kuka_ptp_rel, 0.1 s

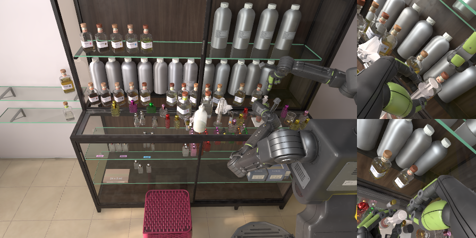R joints 99 0 -89 65 60 -88 80, 604 43 252, 1 0 -100, 96 -26 1, 0, tips 15 42 124, 24 50 125, 6 51 125, -10 41 60, -22 40 55. L joints 26 13 -42 103 -30 -57 135, 603 45 157, 76 -60 -25, -62 -79 0, 15, tips 15 -31 125, 24 -60 126, 7 -60 125, -10 -43 56, -22 -41 51. Torso joints 436. Base. Camera -468 614 913, 77 -5 -64, -4 -100 3

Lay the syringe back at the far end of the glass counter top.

R: PTP_REL {A1 -0.06, A2 1.15, A3 -0.05, A4 2.12, A5 -0.19, A6 0.20, A7 -0.24}
R: GRIP(1.9)
R: SET_thumb({thumb_x -0.5, thumb_y -8.5, thumb_z 1.0})
R: SET_index({index_x 0.8, index_y 7.5, index_z 1.4})
R: SET_middle({middle_x 0.0, middle_y 7.6, middle_z 0.8})
R: SET_ring({ring_x 0.2, ring_y -0.2, ring_z 1.7})
R: SET_little({little_x 0.3, little_y -0.5, little_z 1.4})
L: GRIP(0.4)
